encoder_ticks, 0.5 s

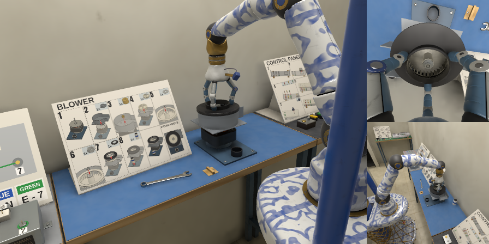R joints -9 26 2 87 0 68 -69, 541 94 998, -1 1 -100, 17 99 1, 87, tips 0 -51 147, 45 26 145, -45 26 147. Torso joints 497. Base. Camera -359 518 1351, 88 -28 -39, -33 -94 -7
1941,2349,2069,3034,2047,2818,1260,87,0,-51,147,45,26,145,-45,26,147,497,0,0,2048

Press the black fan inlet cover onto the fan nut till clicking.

1941,2354,2070,3026,2044,2826,1262,72,0,-34,145,24,14,143,-23,13,143,496,0,0,2048
